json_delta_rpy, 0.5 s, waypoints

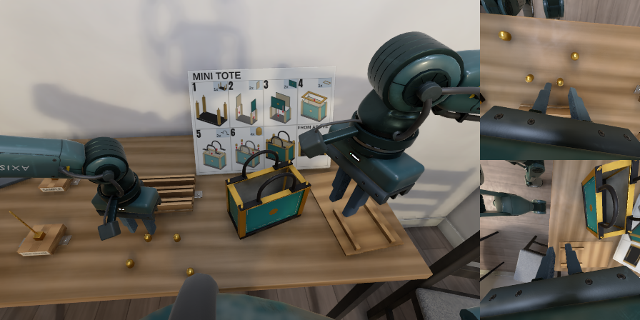R 304 -211 221, 0 0 -100, 97 24 0, 21. L 414 164 55, 0 0 -100, 25 97 0, 34. Base. Head -9 43. Camera 111 -13 522, 72 -11 -69, -15 -99 0

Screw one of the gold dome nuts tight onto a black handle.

{"right": {"position": {"x": 0.3, "y": 0.2, "z": 0.3}}, "left": {"position": {"x": 0.5, "y": 0.4, "z": -38.2}}, "base": {"forward": -0.1, "left": 0.1, "turn_left": 0.0}, "head": {"pan": -0.1, "tilt": 0.0}}
